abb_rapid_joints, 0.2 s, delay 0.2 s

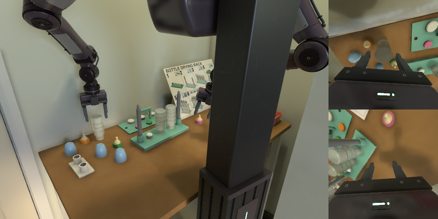R joints -38 14 1 112 -32 -52 74, 283 -207 117, 24 16 -96, -55 -79 -28, 53. L joints 65 30 -107 62 -54 -6 116, 509 229 118, 0 0 -100, -12 -99 0, 74. Torso joints 945. Base. Camera -421 394 556, 79 -45 -41, -50 -87 -1
T_ROB_R: MoveAbsJ [-38.1,14.0,1.5,111.5,-31.8,-52.0,73.9], vmax, fine, tool0;
T_ROB_R: g_MoveTo 53.5;
T_ROB_L: MoveAbsJ [65.4,30.2,-106.6,61.7,-54.3,-5.5,115.9], vmax, fine, tool0;
T_ROB_L: g_MoveTo 74.0;
Set_torso [945.3];
Set_base [0.0,0.0,0.0];

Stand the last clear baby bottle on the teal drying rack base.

T_ROB_L: MoveAbsJ [65.1,30.0,-106.7,61.2,-54.0,-5.5,115.6], vmax, fine, tool0;
Set_base [-0.2,0.2,0.0];
